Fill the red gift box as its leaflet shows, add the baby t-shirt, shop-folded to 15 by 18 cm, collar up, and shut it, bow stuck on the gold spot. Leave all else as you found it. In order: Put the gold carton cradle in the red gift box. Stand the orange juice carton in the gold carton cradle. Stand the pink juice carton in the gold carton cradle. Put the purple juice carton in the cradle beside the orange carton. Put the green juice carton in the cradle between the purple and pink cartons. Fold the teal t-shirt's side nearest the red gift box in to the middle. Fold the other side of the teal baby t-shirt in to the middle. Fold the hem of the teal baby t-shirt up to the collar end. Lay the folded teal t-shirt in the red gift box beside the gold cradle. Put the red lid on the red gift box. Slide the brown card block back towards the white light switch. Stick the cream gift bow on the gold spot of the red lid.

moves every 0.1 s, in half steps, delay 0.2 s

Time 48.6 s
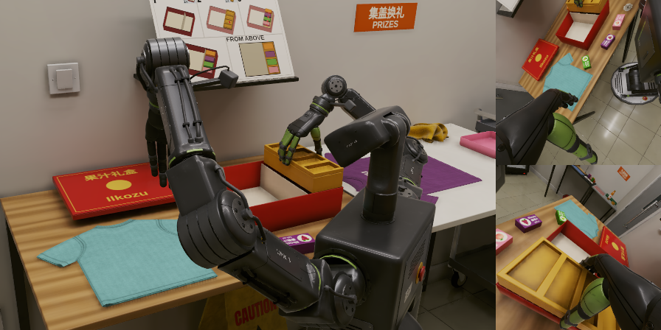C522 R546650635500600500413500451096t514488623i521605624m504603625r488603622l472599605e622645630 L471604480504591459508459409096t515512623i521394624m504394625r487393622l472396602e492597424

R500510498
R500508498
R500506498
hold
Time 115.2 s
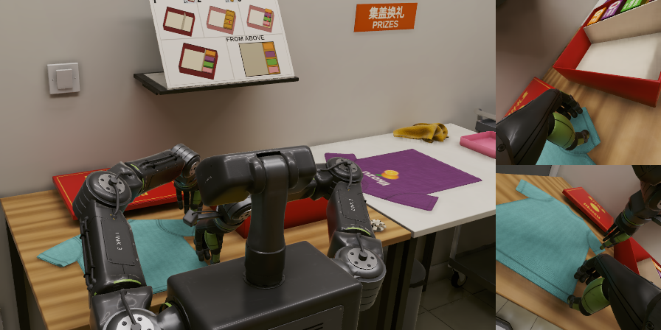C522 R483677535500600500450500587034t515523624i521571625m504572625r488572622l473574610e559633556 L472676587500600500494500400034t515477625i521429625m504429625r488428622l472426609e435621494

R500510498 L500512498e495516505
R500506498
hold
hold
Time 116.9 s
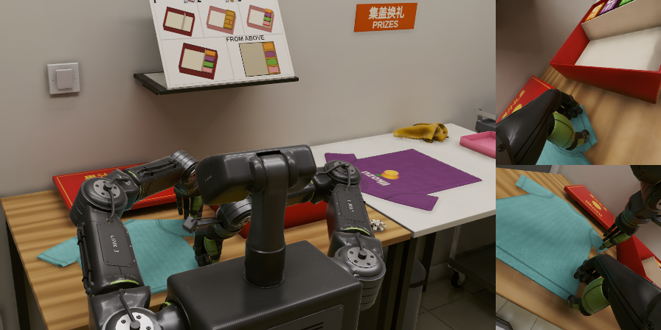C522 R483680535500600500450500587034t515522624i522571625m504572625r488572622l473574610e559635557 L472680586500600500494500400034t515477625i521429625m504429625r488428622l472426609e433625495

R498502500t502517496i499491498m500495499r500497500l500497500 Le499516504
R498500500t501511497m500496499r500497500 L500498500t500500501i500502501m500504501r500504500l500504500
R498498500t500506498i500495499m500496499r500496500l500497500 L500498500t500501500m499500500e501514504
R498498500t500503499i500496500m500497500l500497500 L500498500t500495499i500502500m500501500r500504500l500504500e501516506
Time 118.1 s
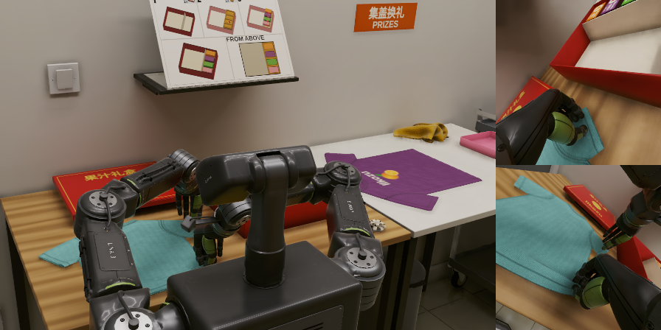C522 R482681537500600500450500587000t516543621i521558624m504559624r488559622l472561610e559636557 L472680589500600500494500400011t515466624i521441626m504441625r488440622l472439609e433633497

R496500501t500506498i500494499m500498500r500498500l500498500 L500496502r500505500l500505500
R496500501t500507497i500494498m500498499l500498500 Lt500497500i500506500m500505500r500505500l500505500
Ri500494498r500498500l500498500 Lt500496500m500505500r500504500l500504500
Rt501508497m500498500
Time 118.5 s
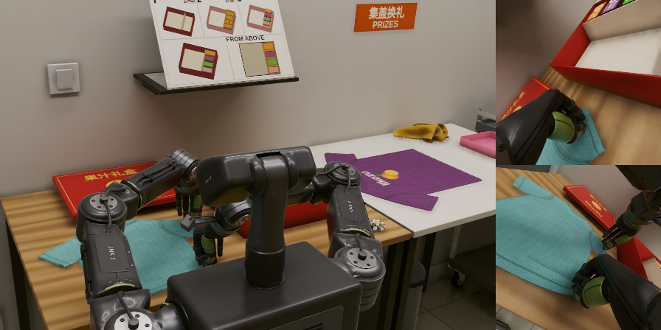C522 R482681537500600500450500587000t516543621i521557624m504558624r488557622l472559610e559636557 L472680589500600500494500400003t515463624i521445626m504445625r488445622l472443609e433634498

Ri499494498 Lt500496500
Lt500497499i500504499m500501499
Ri499493498r500499500l501499500 Lt500492497i500506498m500502499
Rt501508497m500498499 L500498498t501492497m500502499
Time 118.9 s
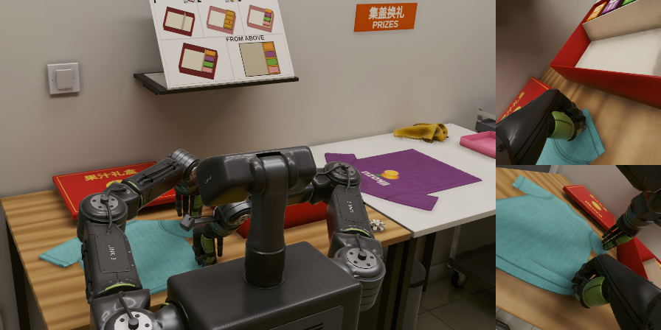C522 R482680538500600500450500587000t516544621i521557624m504556624r488555622l472557610e559636557 L473680589500600500494500400000t515460624i521448626m504450625r488449622l472447609e434634498

Lt500496499i500503499m500501500
Rt501509497r500499500
Rl500499500
hold
Ri500492498 L499494496t500499499i499501499m500498500r500498500l500498500
Ri500492497 L501490496t500502500i500497500m500495500r500495500l500495500
L501488492t500513500i500488499m500485500r500486500l500485500
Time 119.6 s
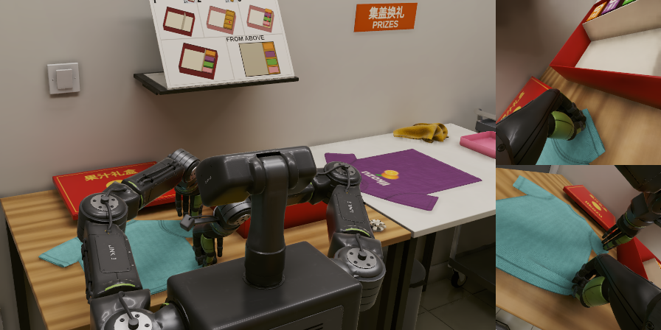C522 R482680538499600500450500587000t516544622i521557625m504556624r488553622l473555610e559636557 L473680589500600500494500400000t515459624i522449626m504450625r488449622l472447609e434634498

Rt501510496m500498499r500499500 L503490490t500506500i500491501m500493500r500494500l500494500
L502494486t500515500i500485500m500488500r500488500l500487500
L502498484t500513500i500486500m500487500r500491500l500490500
R500500498 L502498484i500489499r500491500
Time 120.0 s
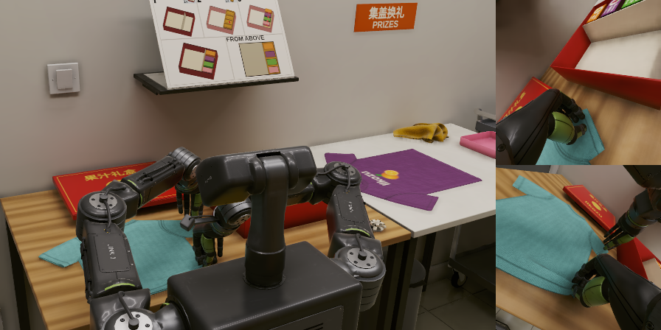C522 R482680538499600500450500587000t516544622i521557625m504556624r488553622l473555610e559636557 L473678588500600500494500400012t515467624i521440626m504440625r488439622l472437609e433633497

L502498486r500493500l501493500
L502500488e490510497
L501502490r500497500e492516501
Le496514503
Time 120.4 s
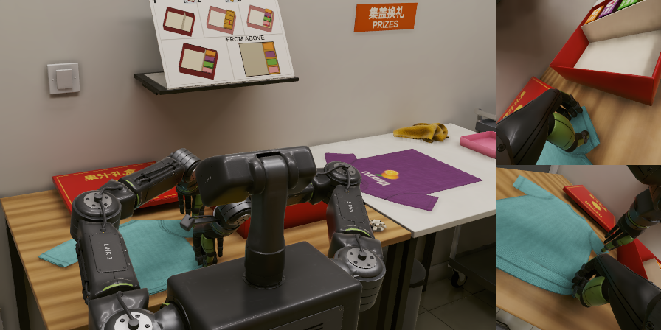C522 R482680538500600500450500587000t516544622i521557625m504556624r488552622l473555610e559636557 L474678585500600500494500400038t515479624i521427625m504427625r488428622l472425610e430633496

L499502496
L500502498
L500504498
L500502498
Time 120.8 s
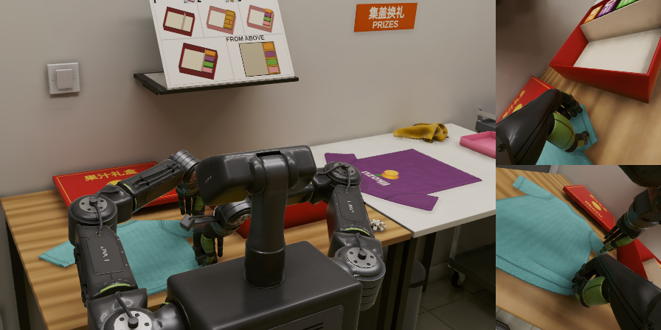C522 R482680538500600500450500587000t516544622i521557625m504556624r488552622l473555610e559636557 L474679584500600500494500400038t515480624i521427625m504427625r488426622l473424610e429635496

L502502498
L502502498
hold
hold
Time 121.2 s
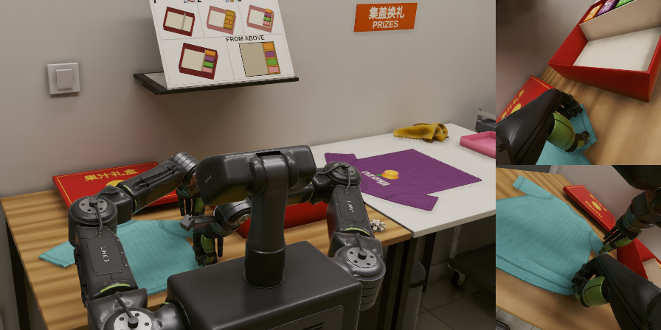C522 R482680538500600500450500587000t516544622i521557625m504556624r488552622l473555610e559636557 L474680585500600500494500400038t515480624i521427625m504427625r488426622l473424610e429635496

L497498496
hold
hold
L500500498
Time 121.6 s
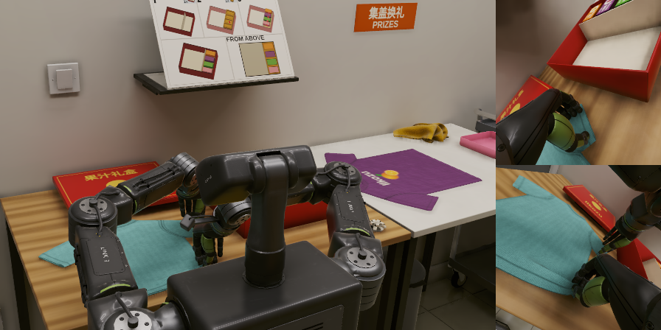C522 R482680538500600500450500587000t516544622i521557625m504556624r488552622l473555610e559636557 L474681584500600500494500400038t515480624i521427625m504427625r488426622l473424610e429635496

hold
L500500498
hold
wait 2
L500500498
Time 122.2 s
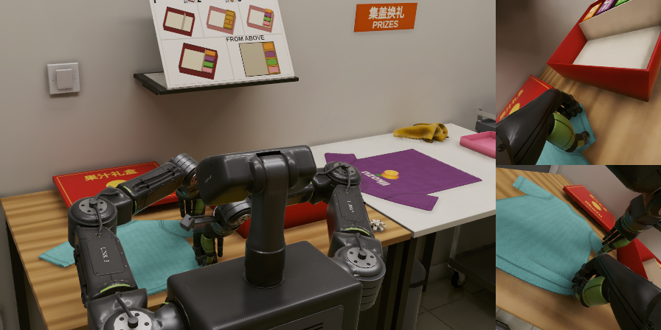C522 R482680538500600500450500587000t516544622i521557625m504556624r488552622l473555610e559636557 L474681584500600500494500400038t515480624i521427625m504427625r488426622l473424610e429636496

Lr500503500l500504500
L500500498t501493500i500503500m500501500r500505500l500506500
Lt501487498i500506499m500503499
Lt502483496i499509498m500505499r500503500
Lt501485496i499509498m500506499r500503500l500503500
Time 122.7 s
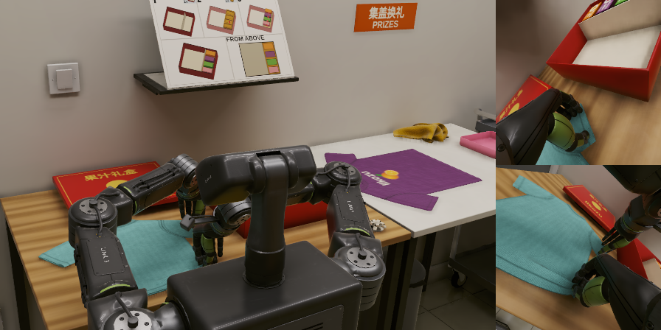C522 R482680538500600500450500587000t516544622i521557625m504556624r488552622l473555610e559636557 L474681585500600500494500400034t515477624i521428625m504427625r488430622l473428610e429636496

L498498500r500504500
Lt500498500i500502500m500503500r500504500l500504500
L500498500t499512504i501497502m500501501r499500500l500500499
Lt499507503m500499501r500502500l500502500
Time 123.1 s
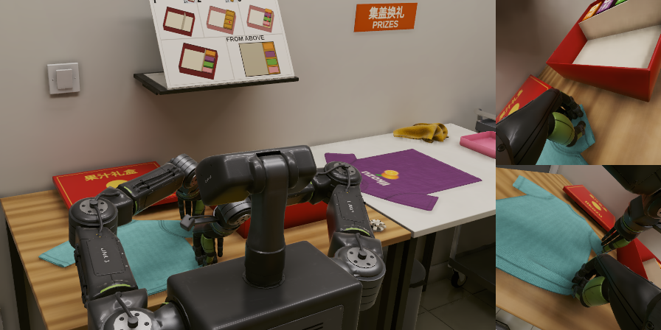C522 R482680538500600500450500587000t516544622i521557625m504556624r488552622l473555610e559636557 L474681585500600500494500400010t516460620i520438623m504433624r488434622l473432610e429636497

Lt499508503i500500502m500502501r500501500
L498498500t500498500i500501500m500501500r500504500l500503500
Lt501490497i500505498m500503499l500503500
Lt501485496i500507498m500504499r500504500l500504500
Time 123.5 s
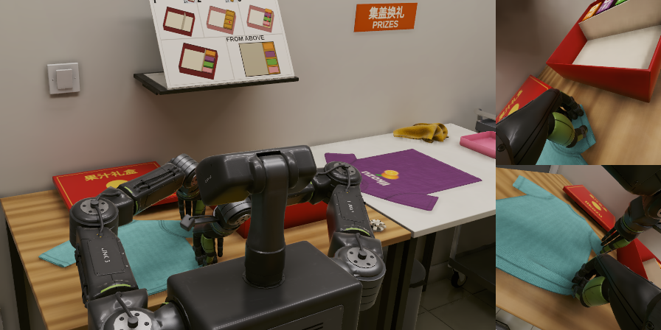C522 R482680538500600500450500587000t516544622i521557625m504556624r488552622l473555610e559636557 L474682585500600500494500400020t515469624i521435626m504434625r488436622l473434609e430636497

Lt501490497i500505498r500502500
L500496498t500493498i500504499
Lt500495498i500503499m500502499r500501500l500501500
L500496500t498510504i500498502m500503501
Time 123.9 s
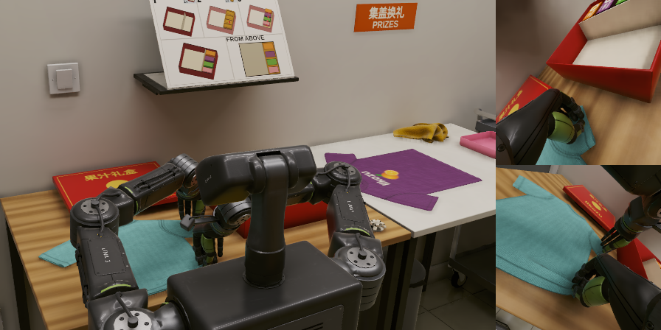C522 R482680538500600500450500587000t516544622i521557625m504556624r488552622l473555610e559636557 L474682585500600500494500400001t517456620i521442623m504438624r487440622l473438609e430636497

L500498500
Li500495502m500497501r500502500l500502500
Lt501497500i500501500m500499500r500503500l500503500
Lt500499500i500503500m500503500r500502500l500502500
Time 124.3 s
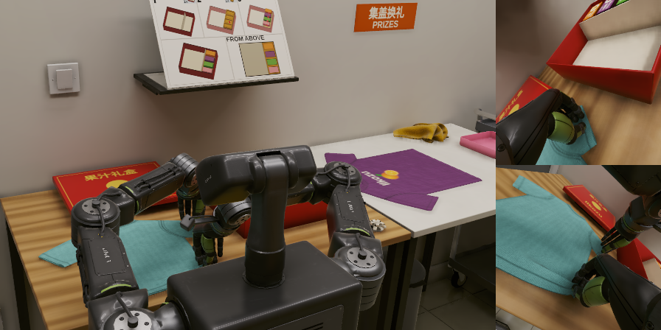C522 R482680538500600500450500587000t516544622i521557625m504556624r488552622l473555610e559636557 L474681586500600500494500400010t515465624i521440625m504440625r487441622l473439609e430636497

L500498498t501496499i500502500m500503500r500502500l500502500
L500498500t501491497i500505499m500504499r500502500l500502500
Lt502485494i500507497m500504498r500503500l500503500
Lt501487495
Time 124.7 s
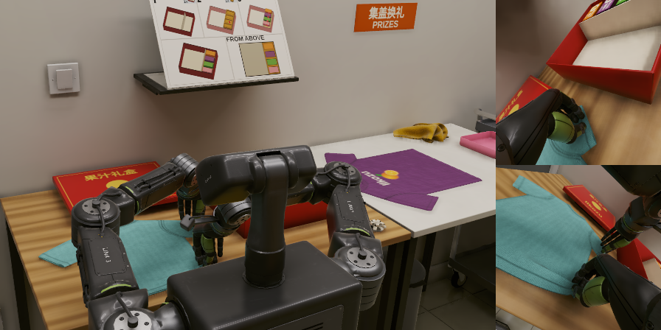C522 R482680538500600500450500587000t516544622i521557625m504556624r488552622l473555610e559636557 L474681586500600500494500400003t515460623i521442625m504442625r487444622l472442609e431636497

Lt500495499i500503499m500501500
Lt499507504i500501502m500501502r500505500l500505500
L498498498t499506504m500502502r500505500l500506500
Lt500503503i500503501m500503501r500506500l500506500
Lt500497501i500506500m500505500
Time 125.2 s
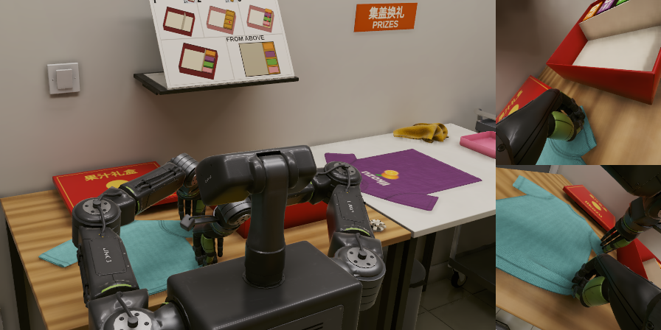C522 R482680538500600500450500587000t516544622i521557625m504556624r488552622l473555610e559636557 L474682586500600500494500400000t515455622i521444625m504445624r487447622l472445610e431636497

Lt500495500i500507499m500505500
L500498498t500494500i500507499m500505500
Lt501494498i499505498m500502499
Lt502485495i498509497m500505498
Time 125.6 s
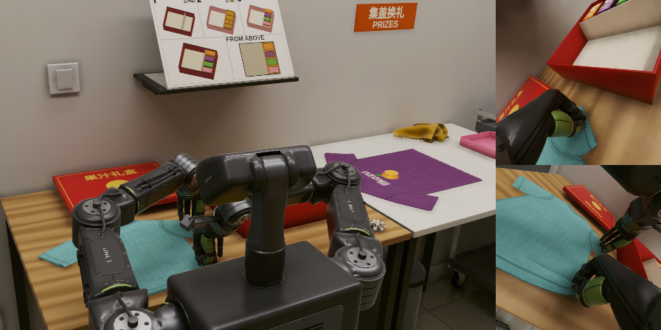C522 R482680538500600500450500587000t516544622i521557625m504556624r488552622l473555610e559636557 L474681586500600500494500400000t514458625i522448626m504449626r487452622l472451610e431636497

Lt502478492i498512495m501506497
Lt503479492i499513495
Li499513495
hold
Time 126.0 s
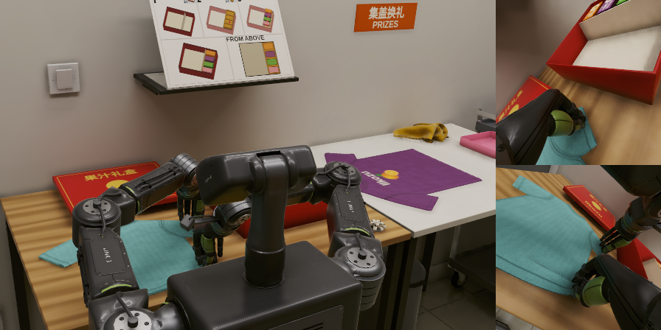C522 R482680538500600500450500587000t516544622i521557625m504556624r488552622l473555610e559636557 L474682586500600500494500400000t514455625i521449626m504451626r487453622l472451610e431636497

Lm500507497
L500494498502500500500t502483493i498512495m500506497l500499500
L499488496504502499500t502493497i499502499m500500498r500495500l499495500
L499486494506502499500t501504499i499498499m500492500r500493500l500494500
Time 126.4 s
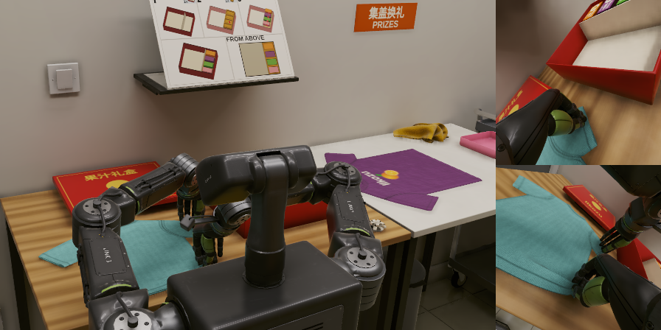C522 R482680538500600500450500587000t516544622i521557625m504556624r488552622l473555610e559636557 L474682586500600500494500400000t514454625i522449626m504451626r487453622l472451610e431636497

L499488494t501516500i498486500m500487500r500486500l500484500
L499490494t501511500i499493499m500492500r500490500l500491500
L499494492t501520500i499483500m500486499r500482500l500484500
L498498488t500515500i499487500m500487500l500490500
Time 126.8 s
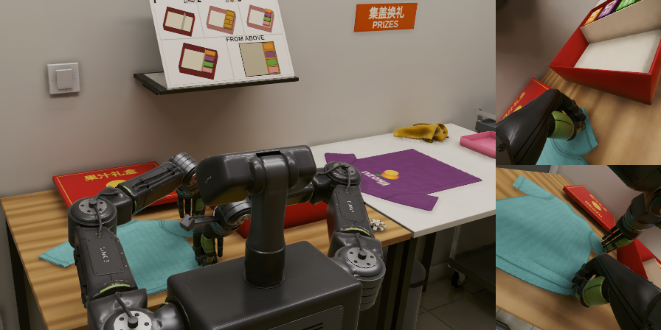C522 R482680538500600500450500587000t516544622i521557625m504556624r488552622l473555610e559636557 L474679586500600503493503400005t515462624i522442626m504442626r487443622l472440610e429636496

L498500488m500488500l501490500
L499500490i500495500r500495500l501494499
L499502494r500498500
L499504496l500498500
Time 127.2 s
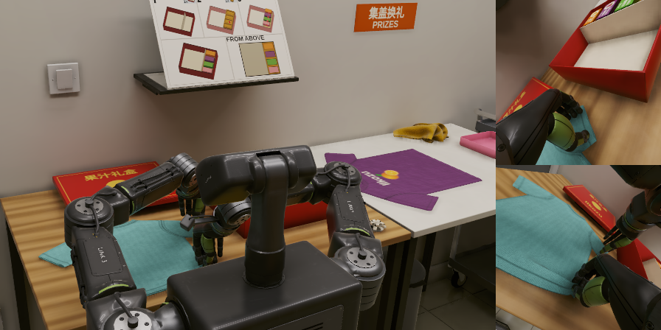C522 R482680538500600500450500587000t516544622i521557625m504556624r488552622l473555610e559636557 L474679584500600503493503400037t515479624i521427626m504427625r487427622l472426609e427635496

L499506496
L499506496
L500504498
L500502498
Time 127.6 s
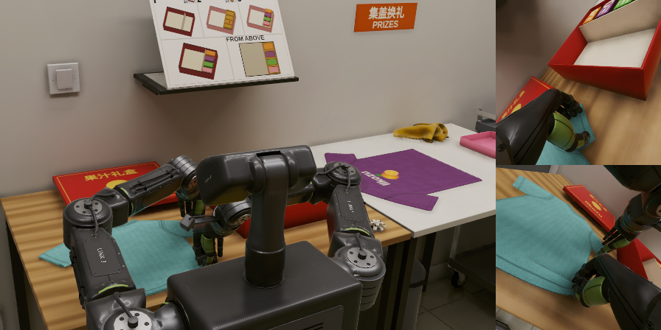C522 R482680538500600500450500587000t516544622i521557625m504556624r488552622l473555610e559636557 L474681584500600503493503400038t515480624i521427625m504427625r487426622l472424609e427636495

L500502498
L500502498
hold
hold
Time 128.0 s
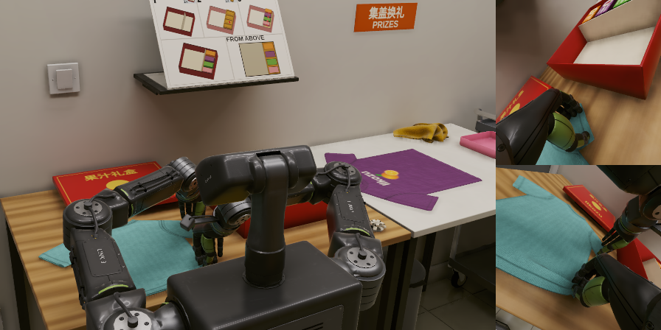C522 R482680538500600500450500587000t516544622i521557625m504556624r488552622l473555610e559636557 L474682584500600503493503400038t515480624i521427625m504427625r487426622l472424609e427636496

hold
L500502498t500499500i500501500r500505500l500505500
Lt500492499i500504500m500502500r500506500l500506500
Lt501486497i500507498m500503499
Lt502482496i500509498m500505499r500503500l500503500
Lt501486497i500508498m500505499r500503500l500503500
L497498496
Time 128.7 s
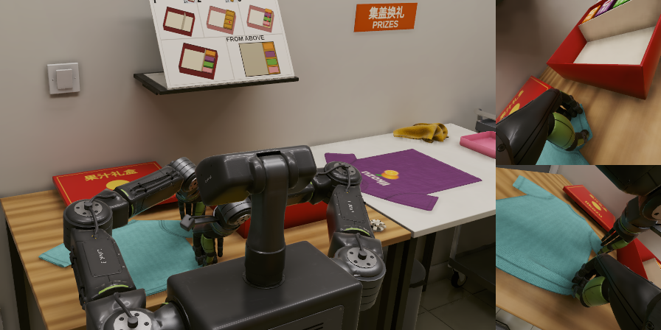C522 R482680538500600500450500587000t516544622i521557625m504556624r488552622l473555610e559636557 L474682584500600503493503400030t515474623i521430625m504428625r487432622l472430609e427636496

L497498496t500495499i500504500m500504500r500503500l500503500
Lt500496499i500504500m500504500r500503500l500503500
Li500504500r500503500l500503500
Lt500497500i500504500m500503500r500504500l500504500
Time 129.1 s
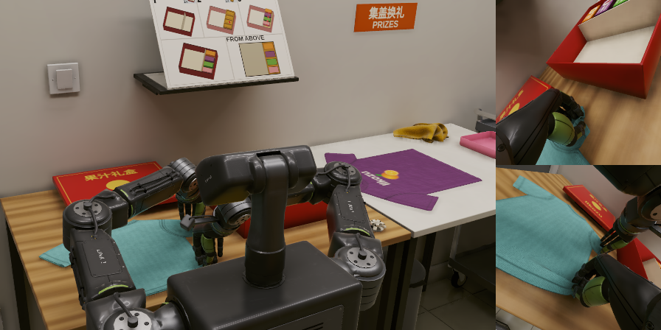C522 R482680538500600500450500587000t516544622i521557625m504556624r488552622l473555610e559636557 L474682584500600503493503400009t516460620i521439623m504434624r487435622l472433610e427637495

Lt500497500m500503500
Lt500496499i500503499r500503500l500503500
Lt500495499i500504499m500503500r500503500l500503500
Lm500503500r500503500
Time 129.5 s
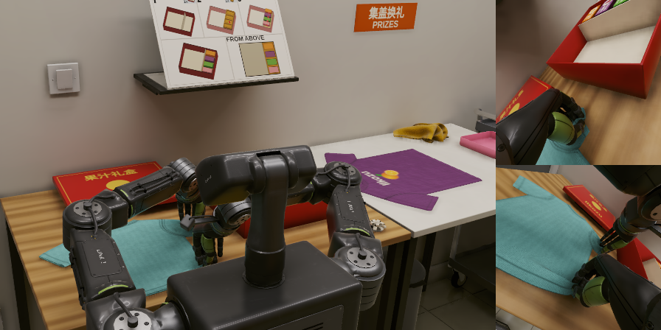C522 R482680538500600500450500587000t516544622i521557625m504556624r488552622l473555610e559636557 L474682584500600503493503400003t516457621i521442624m504438624r487439622l472437610e427637495

Li499505499l500502500
Lt501495498m500503499r500502500l500502500
Lt501494498i499506498r500502500l500502500
hold
Ll501501500
Lr500501500
Li500507498l500501500
hold
Lt501493498m500502500
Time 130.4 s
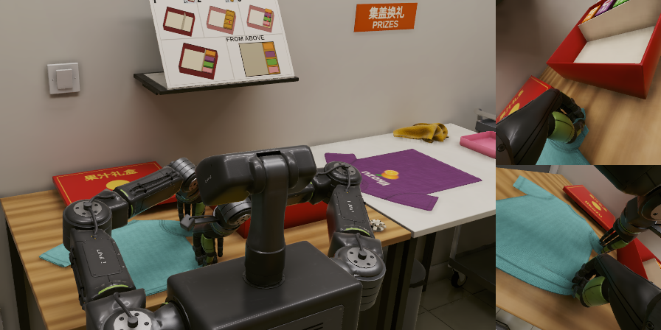C522 R482680538500600500450500587000t516544622i521557625m504556624r488552622l473555610e559636557 L474682584500600503493503400000t516457621i521442624m504442623r487445622l472443610e427637496

hold
Lr500501500l500501500
Lt501492497i500508498m500502500
hold
L500498498r500501500l500501500
R500494498500502498500 L500486498i499508497m501502499r500501500
R497488496502504498500 L497474496500498500500t501491496r500502500l501501500
R495484497504502497500 L493466495500496498500e499478494
R495484495503500495500 L491464491499496496500
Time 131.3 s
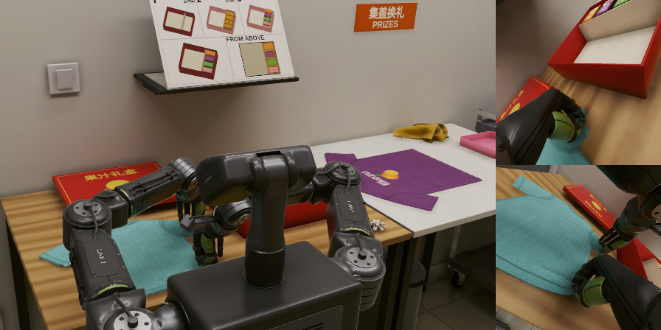C522 R482680538500600500451500587000t516544622i521557625m504556624r488552622l473555610e559635557 L474681584500600502493502400000t516457622i521443625m504444624r487446622l472444610e427636495

R495484493503500495500m500498500 L488466489499496496500t501491497
R493484493503500494500 L484468488499494494500
R489484493503500494500e479478495 L480468489499492492500
R489486493505500491500l500499500e477468491 L478470487501490492500i500509497l500501500
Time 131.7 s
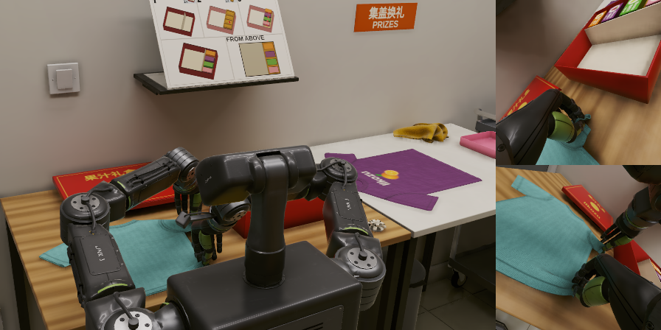C522 R481677537503600502452500588000t516544622i521557625m504555624r488552622l473555610e556633556 L473675583502600502496502400000t516457622i520443625m505444624r487448622l473445609e426632494

R489486491505500491500e474466489 L476472485501490492500m500502499
R488486489507500491500e472466488 L473472484501490490500
R486488490507500489500e470466486 L471474482499490490500t501491496
R484488490507500489500e468468484 L469478480499490490500
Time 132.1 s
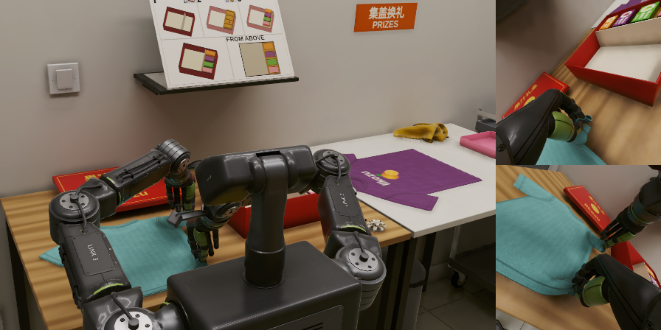C522 R479674536509599505452500588000t516544622i521557625m504555624r488552622l473554610e549625554 L468668580509600503504502400000t516456622i521443625m505444624r487448622l473446610e420629490

R484488490507500489500e467466482 L467478480501488490500
R484490490507500489500e465468481 L467480480501488490500
R484492490507500489500e465472481 L467484478501488490500
R484492490506500487500e465472479 L465486479500488488500
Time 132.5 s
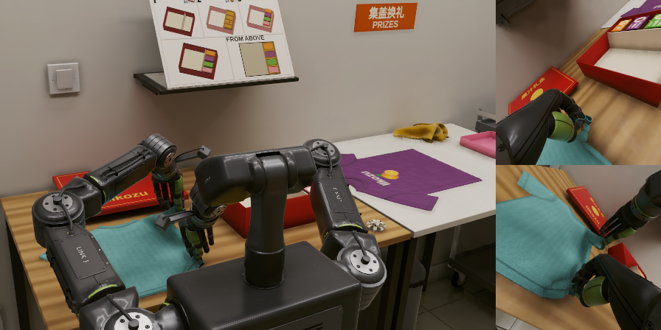C522 R476672535517598510452500588000t516544622i521557625m504555624r488552622l473554610e544620551 L462664577516599503511502401000t516456622i521443625m504444624r487448622l473446609e415629487

R484492488506500487500e464472477 L463488479502486488500
R484494488507500489500e464472475 L465492479503486490500
R484496488507500489500e466474474 L465494479503488490500
R486496490507500489500e466478472 L465496479501490490500
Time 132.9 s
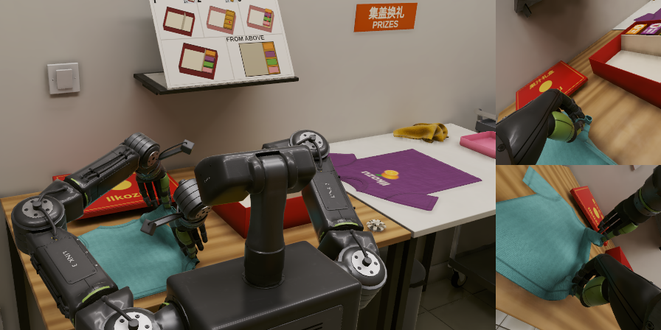C522 R473671533526596514452500588000t516544622i521557625m504555624r488552622l473554610e536613546 L455661573524597506521501402000t516456622i521443625m504444624r487448622l473446609e408629481

R484498490507500489500e468480472 L465500479501490490500
R484498490507500491500e468482474 L465502479503488492500
R486500490507500491500e469490478 L467506478503490492500
R488502489505500491500e469496482 L469508480503490492500
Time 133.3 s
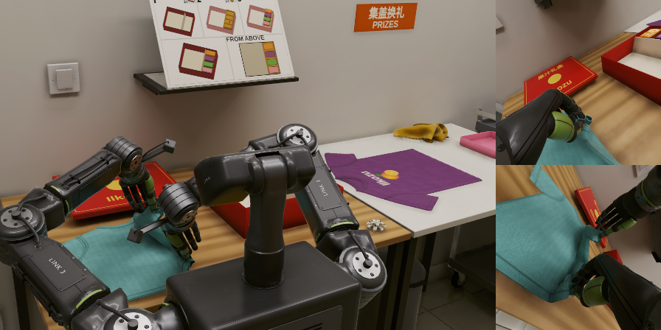C522 R470671531534592518452500588000t516544622i521557625m504555624r488552622l473554610e529608540 L447661569531595510529500404000t516456622i521443625m504444624r487448622l473446609e402631475

R488504489505500491500e471494482 L469510482501492492500
R489502491505500493500e475490477 L471512482501492494500
R489504493503500495500e479490477 L475516483501494496500
R491504493501500496500e483490480 L478516485501494496500
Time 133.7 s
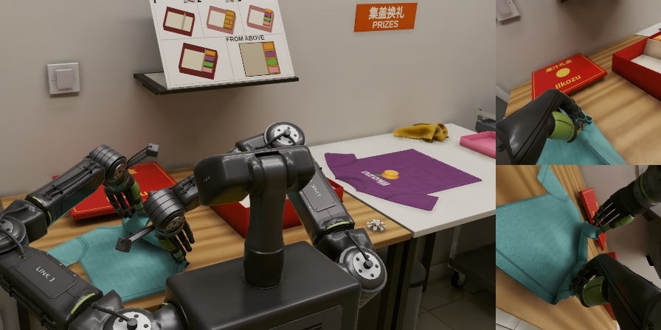C522 R467671529540589522452500588000t516544622i521557625m504555624r488552622l473554610e522606536 L440663565536592514536500407000t516456622i521443625m504444624r487448622l473446609e396633468

R495502497 L487508492
hold
hold
hold
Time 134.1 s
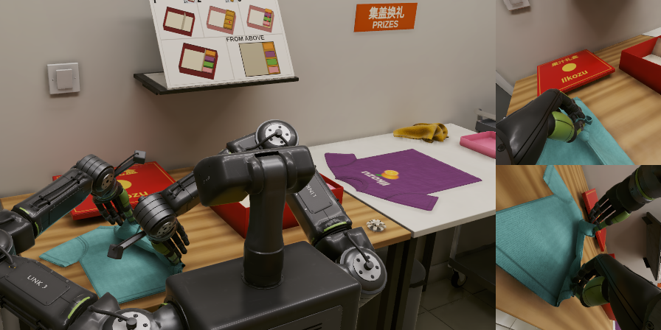C522 R465672528543587523452500588000t516544622i521557625m504555624r488552622l473554610e519604532 L435666562538591516540500408000t516456622i521443625m504444624r487448622l473446609e392636463

hold
hold
R504498499 L504498499
R506498499 L506498499
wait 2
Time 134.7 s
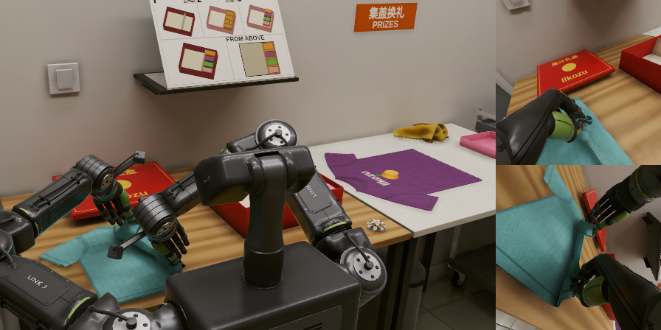C522 R465672528543587523452500588000t516544622i521557625m504555624r488552622l473554610e519604532 L435666562538591516540500408000t516456622i521443625m504444624r487448622l473446609e393636463

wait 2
R502498500502500498500 L504498501504502499500
L506498503508506497500
R504500499503500495500 L506498503511508494500
R504500499503500494500e490512503 L509498505513510494500
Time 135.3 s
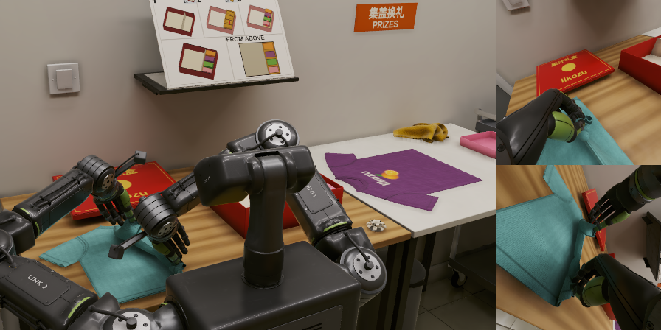C522 R465672528543587524452500588000t516544622i521557625m504555624r488552622l473554610e519604532 L435666562538591517539501408000t516456622i521443625m504444624r487448622l473446609e392636463

R502500500503500494500e489518508 L509498507515512494500
R502500502503500494500e489518508 L509498507515512492500
R504500501505500493500e489516506 L511498507515510492500
R504500499505500493500 L511498505515510494500
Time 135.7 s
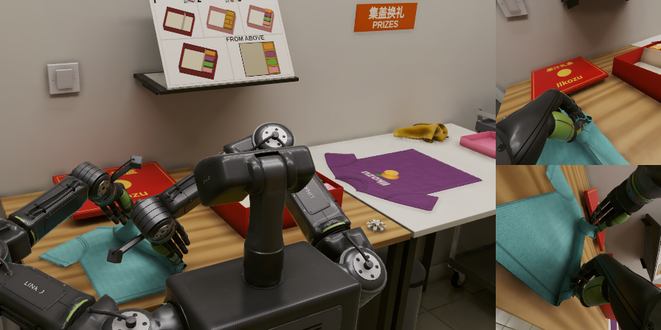C522 R465672528547584526452500588000t516544622i521557625m504555624r488552622l473554610e516607532 L437666564545587523531509405000t516456622i521443625m504444624r487448622l473446609e390641461

R504498499503500494500e490516503 L509500505515512494500
R504500499503500494500i499491497e491520505 L509500505515512492500
R502502500503500495500e490514501 L507504505515510492500
R502502500503500495500m500498499e490506497 L505506503515510492500
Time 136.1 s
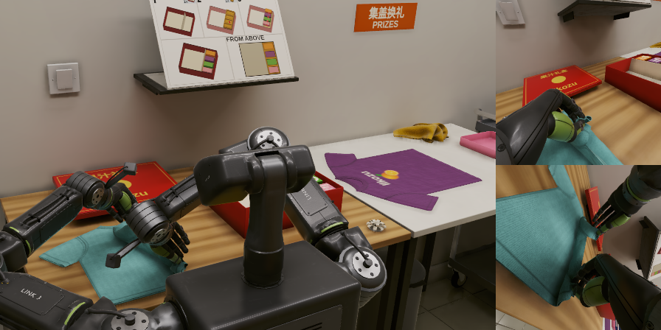C522 R466673528551581528452500588000t516544622i521557625m504555624r488552622l473554610e515609533 L439666565550582528525517405000t516456622i521443625m504444624r487448622l473446609e389645460

R502502498503500494500e488510498 L502508502517510492500
R502504498505500493500e486516500 L500510500517510492500
R500504498505500493500 L500512500515512492500
R500502500503500494500e488518502 L502512500515512492500
